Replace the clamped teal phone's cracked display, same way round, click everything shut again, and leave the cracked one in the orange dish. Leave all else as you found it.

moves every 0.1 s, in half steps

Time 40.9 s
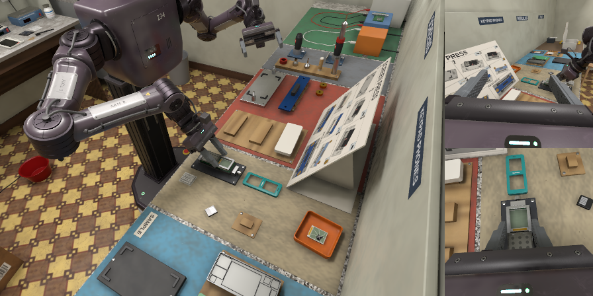C546 R487666395556577468451500413044e397598362 L527610467505507400402518496110e472638581

R498506500
R498504500500500500510
R498502500500500500507
hold
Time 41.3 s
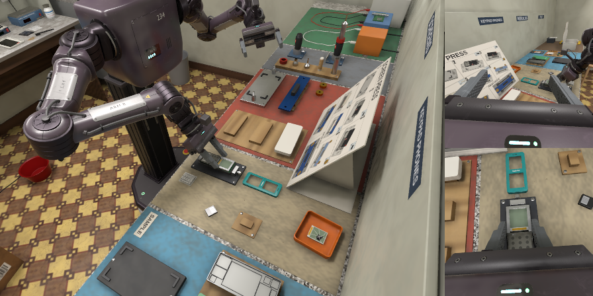C546 R487668395556577469451500413044e397598362 L527610467505507400402518496110e472638581

hold
hold
hold
hold
R496488502
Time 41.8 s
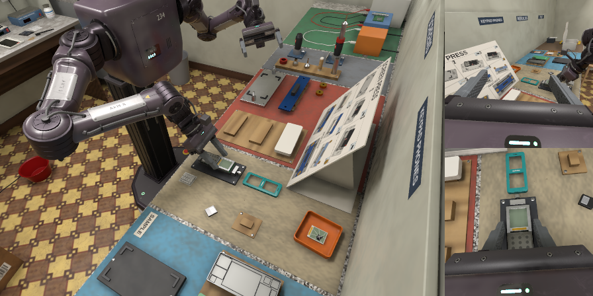C546 R487668395556577469451500413051e397598362 L527610467505507400402518496110e472638581

R494480503500500500485
R496484502
hold
hold
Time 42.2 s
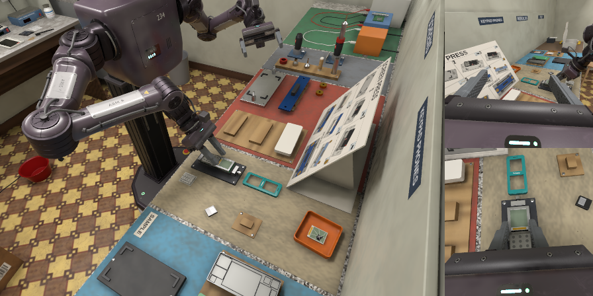C546 R487665396556577469451500413036e397597362 L527610467505507400402518496110e472638581

R498500500
R498506500
R496510500
R494514503
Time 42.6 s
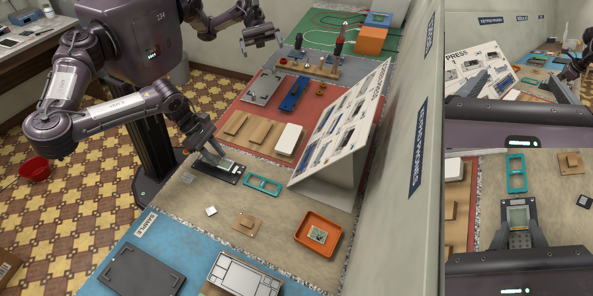C546 R487667396556577469451500413036e397598362 L527610467505507400402518496110e472638581

R494518505
R490524505
R489530505502500502500
R489532505
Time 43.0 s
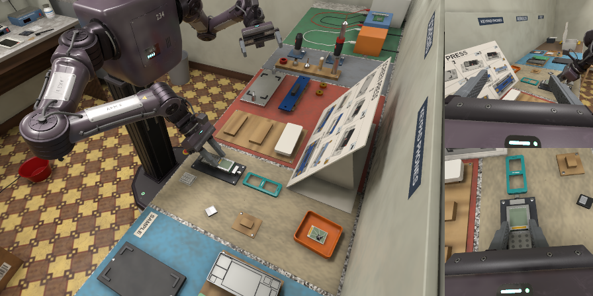C546 R487667396558575467451500413036e395599362 L526610467505507400402519496110e472638581

hold
hold
R494514503
R498500502
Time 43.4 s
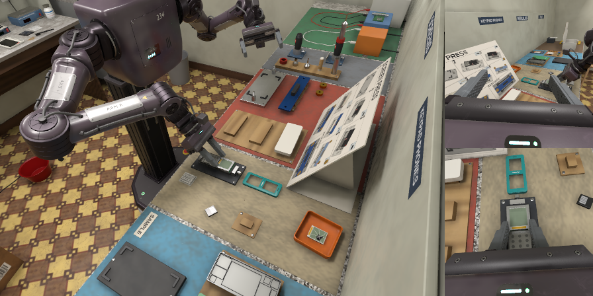C546 R487667396557576468451500413036e395599362 L527611467505507400402518496110e472638581

R498488500
R494478499
R475476495500500500500
R456480485500500498512
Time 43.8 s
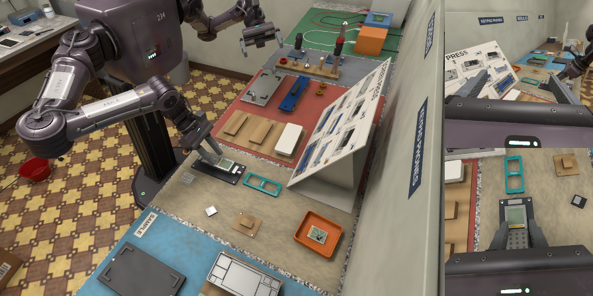C546 R483663395556577469451500413036e394597362 L527610467505507400402518496110e472638581

R439488476498500498500
R427498474498500498500
R425508474500500498500
R429514474500500496500
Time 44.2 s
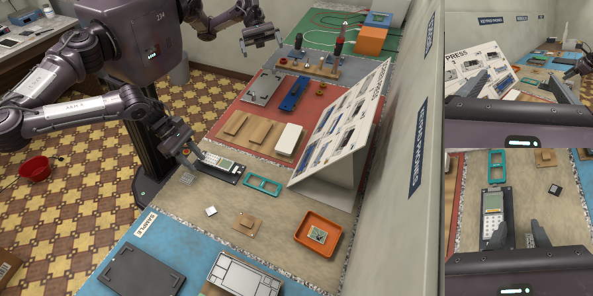C546 R468664389557576468451500413048e370594365 L526610467505507400402519496110e472638581

R443522480
R462526486498500498500
R481524492
R494518497
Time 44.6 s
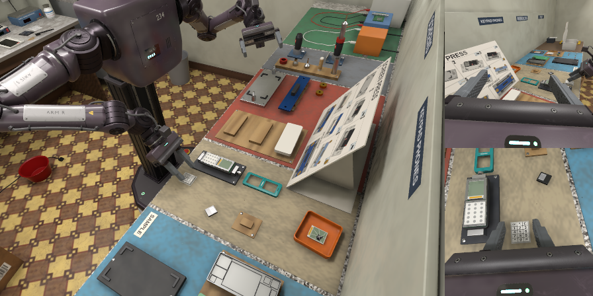C546 R461669386558575467451500413048e354591372 L527610467505507400402518496110e472638581

R498510500
hold
hold
hold
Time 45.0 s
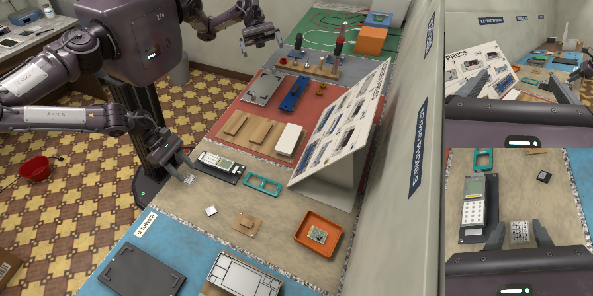C546 R461670386558575467451500413048e354591372 L527610467505507400402519496110e472638581

R498514502
R498526500
R498524500
R498514500
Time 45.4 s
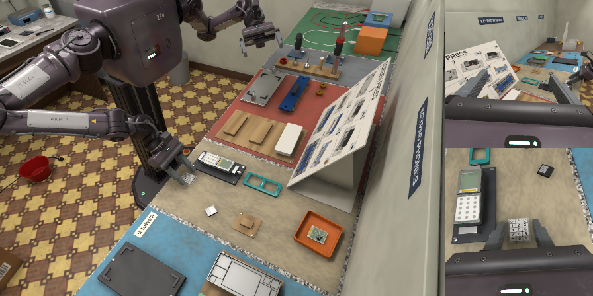C546 R461674386558575467451500413048e355592372 L527610466505507400402518496110e472638581

R500506502
hold
hold
R498498500500500500484
hold
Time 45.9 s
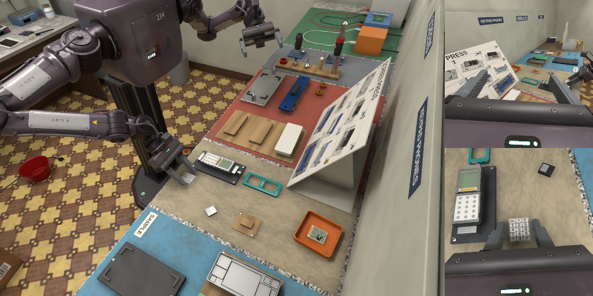C546 R461675386558575467451500413048e355593372 L527610467505507400402519496110e472638581

hold
hold
hold
hold
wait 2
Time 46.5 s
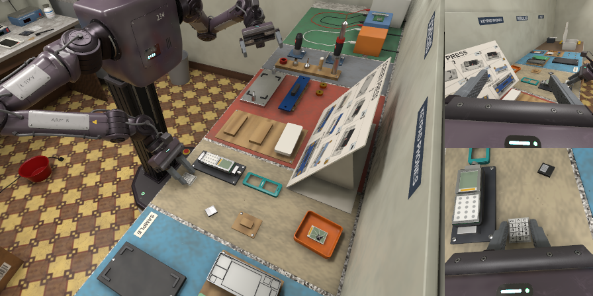C546 R461675385558575467451500413034e355592372 L527610467505507400402519496110e472638581

hold
hold
R498498502500500500497
R498488502
R500476502
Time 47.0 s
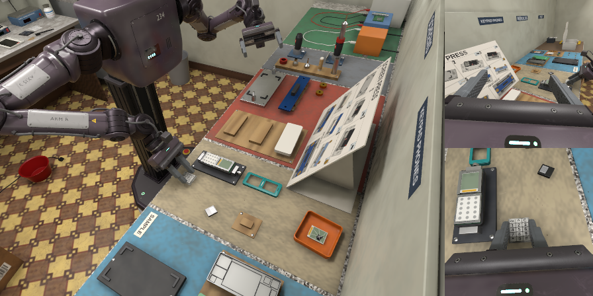C546 R461673386558575467451500413034e355592372 L527610466505507400402519496110e472638581

R509460507
R518450516
R537452530
R555462540e621516451
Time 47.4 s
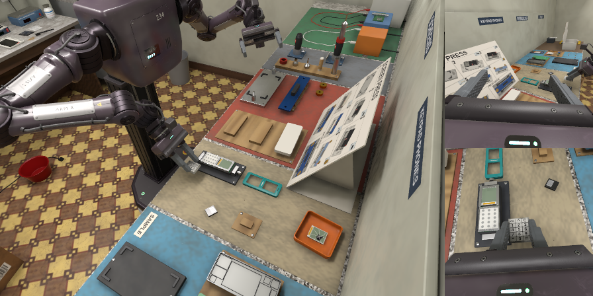C546 R467663391558575468451500413034e362593368 L526610467505507400402519496110e472638581

R563478541
R561494540
R544510535
R527518525
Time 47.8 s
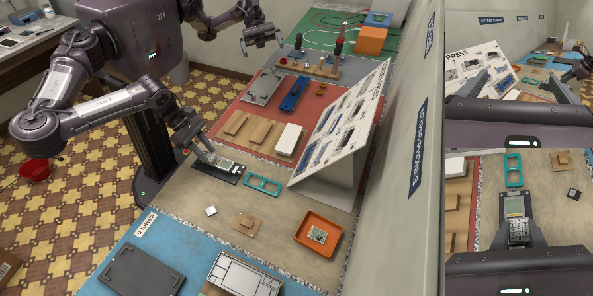C546 R479663398558575467451500413034e390597362 L527611467505507400402518496110e472638581

R511520513
R502514504
hold
hold
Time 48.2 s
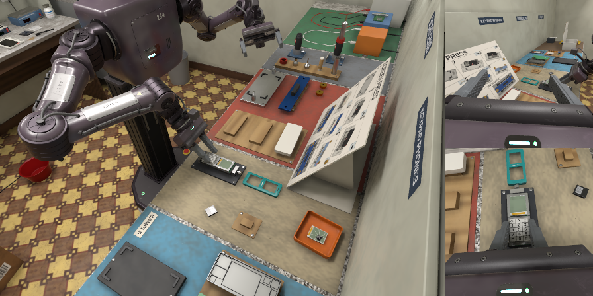C546 R480666399558575467451500413034e393599362 L527610467505507400402518496110e472638581

R498500500
hold
hold
R498500502503498490500
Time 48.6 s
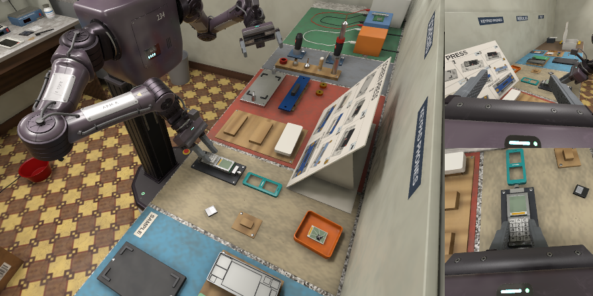C546 R481666400559574468451501413034e393599362 L527610467505507400402518496110e472638581

R498498502506498483500
R492496497503500488500
R494498499502500496500
R498504502499500508500
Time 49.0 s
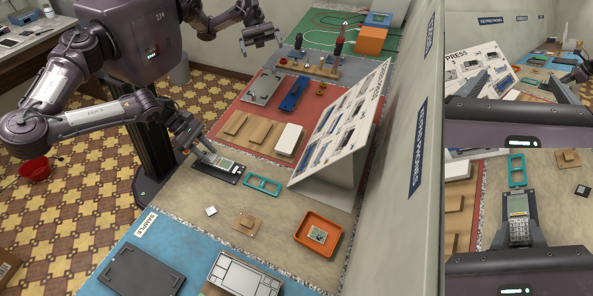C546 R480666399563571469451506413034e382598363 L526610467505507400402519496110e472638581

R500506502496500515500
R500502500495500511500
R500500500
hold
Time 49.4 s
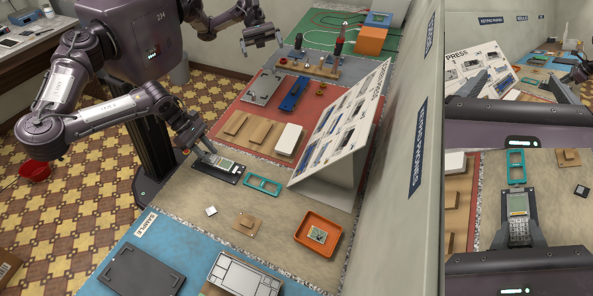C546 R480667399559574468451500413034e391600363 L527610467505507400402518496110e472638581

hold
hold
hold
R498498500500500500510
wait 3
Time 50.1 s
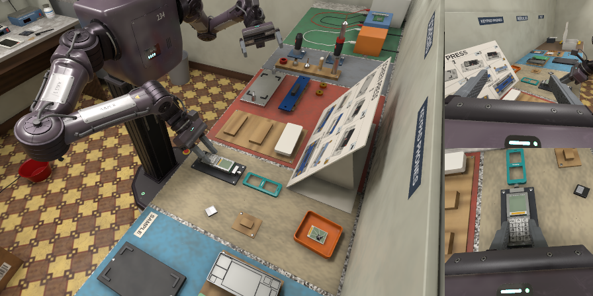C546 R480667399559574468451500413034e391600363 L527610467505507400402518496110e472638581

hold
hold
R500494500
R504484500
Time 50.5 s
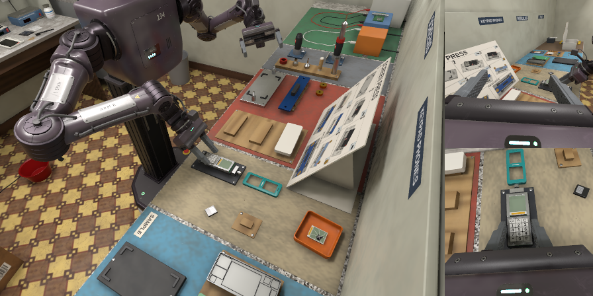C546 R480666399559574468451500413044e391600363 L527610467505507400402519496110e472638581

R517480492
R536484478502500502500
R557490466502500502519
R572496458500500502500
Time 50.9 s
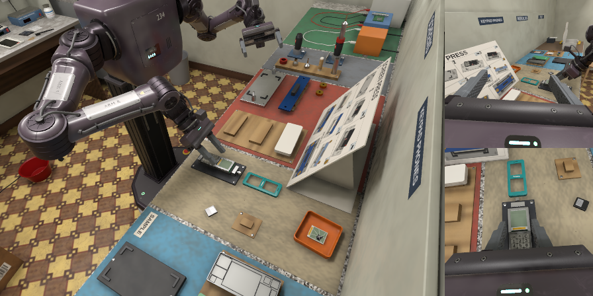C546 R488663395558575468451501413044e395598362 L527610467505507400402518496110e472638581

R580500455500500502500e547494505
R582504455
R582506455500500502500
R578510455502500502500
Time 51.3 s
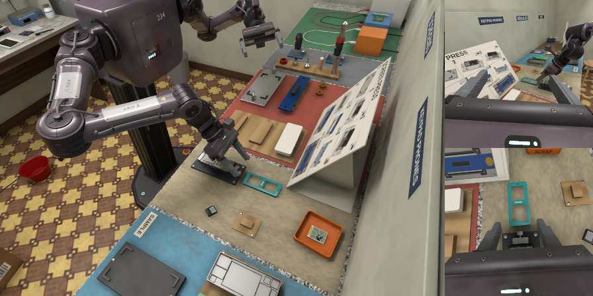C546 R507664384556576468451500413063e406598363 L527610467505507400402518496110e472638581

R570514458
R555516466500500500500
R536516478
R517518490500500500500
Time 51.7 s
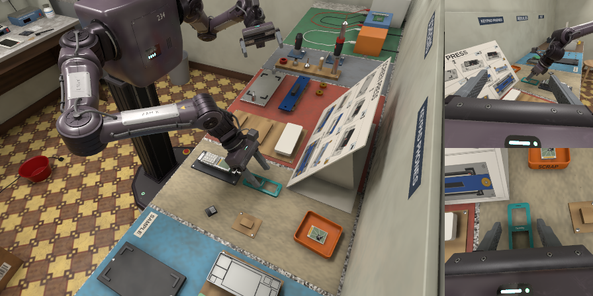C546 R520668377556577469451500413063e413600365 L527610467505507400402518496110e472638581

R504516498
hold
hold
hold
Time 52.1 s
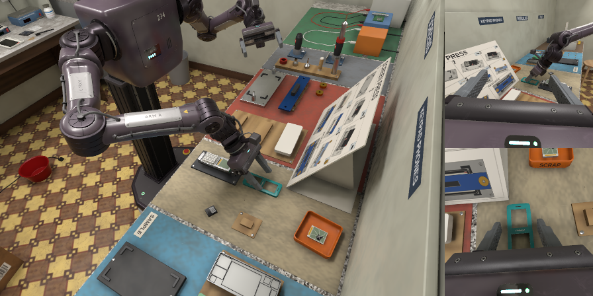C546 R521670376556577469451500413063e414601366 L527610467505507400402518496110e472638581

R498512498
R498524498
R498522500
R498514500
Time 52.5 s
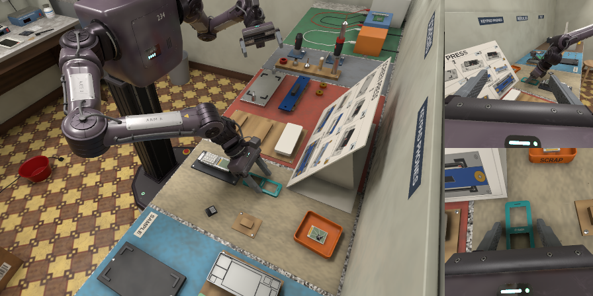C546 R521674376556577469451500413063e414602366 L527610467505507400402518496110e472638581

hold
R498502500
hold
R498498500500500500460
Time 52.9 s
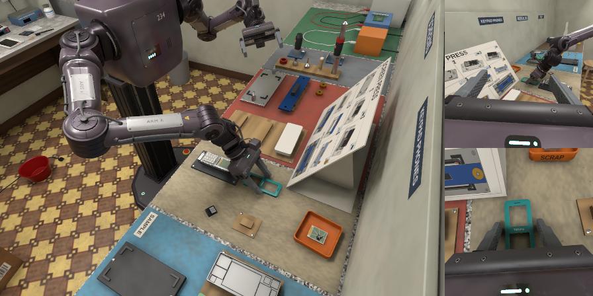C546 R521675376556577469451500413063e414603366 L527610467505507400402518496110e472638581

R498498500500500500460
R498498500500500500460
hold
R498498500500500500460
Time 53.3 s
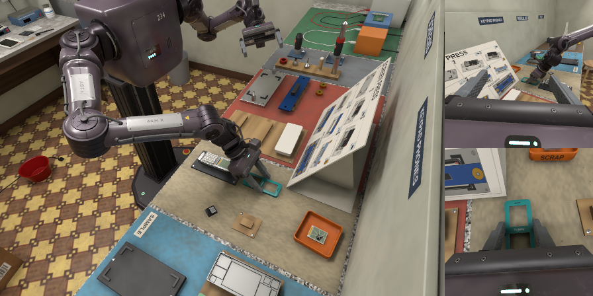C546 R521675376555577469451500413050e414603366 L527610467505507400402518496110e472638581

R498498500500500500490
R498492502500500500490
R496480502500500500490
R490462505
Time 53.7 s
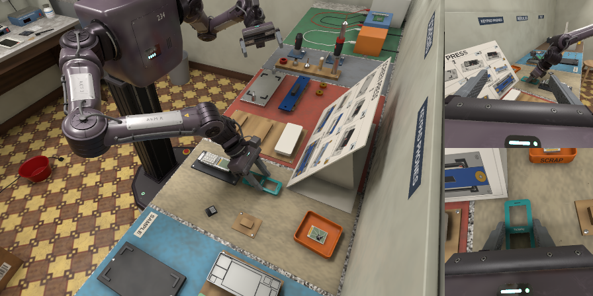C546 R520672377555577469451500413050e414602366 L527610467505507400402518496110e472638581

R481448508
R462446520e481474488
R437454535
R420468545
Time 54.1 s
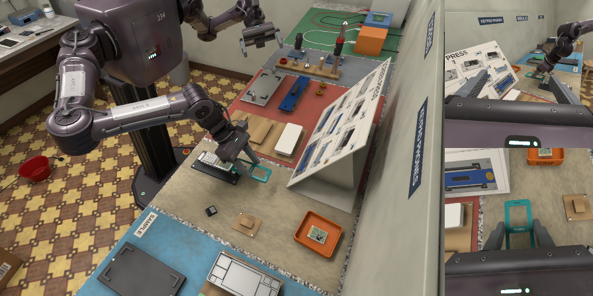C546 R510662382556577469451500413050e409597364 L527610467505507400402518496110e472639581

R413486550
R413500548
R418510545
R430516540
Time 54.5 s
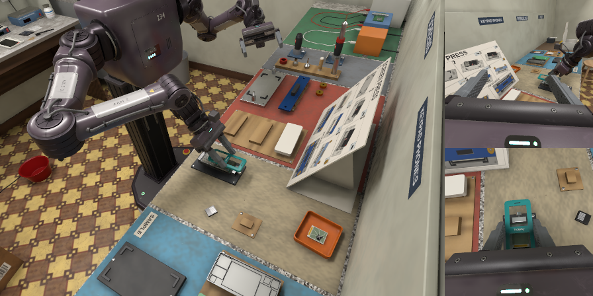C546 R492662392556577469451500413050e400597362 L527610467505507400402519496110e472639581

R445516530
R464516520
R483516510
R494512503
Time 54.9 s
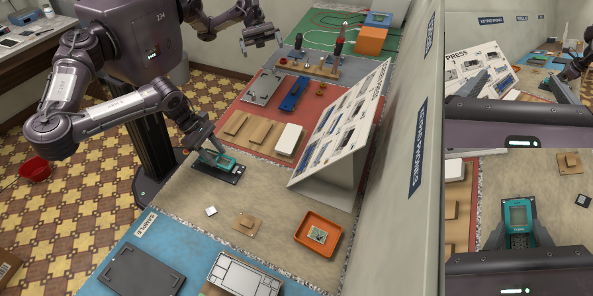C546 R486665396555577469451500413050e396599362 L527610467505507400402518496110e472639581

hold
hold
hold
R500502500
R500508500
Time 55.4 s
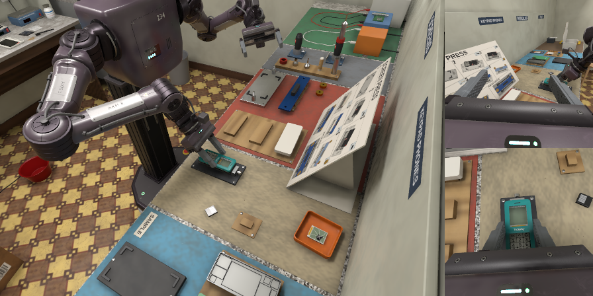C546 R486666396555577469451500413050e396600363 L527610467505507400402519496110e472639581

R498510502
R498508502
R498504500
hold
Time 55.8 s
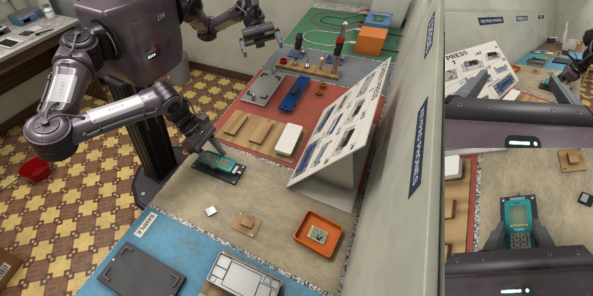C546 R486667396556577469451500413050e395600363 L527610467505507400402519496110e472639581

hold
R494512503
R492518503
R492520503
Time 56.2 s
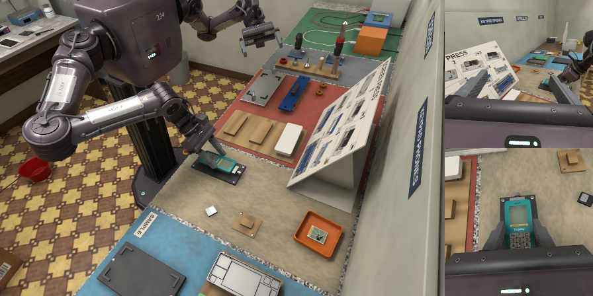C546 R486668396557576468451500413050e395601363 L526610467505507400402519496110e472638581

hold
hold
R496508502e508494497
R498498500
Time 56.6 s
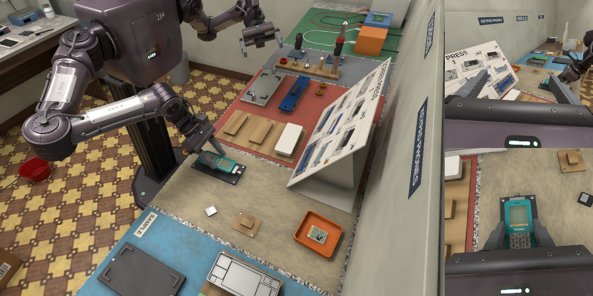C546 R486668396556576468451500413050e395600363 L527611467505507400402518496110e472638581

R498496500
hold
hold
R498496500500500500512
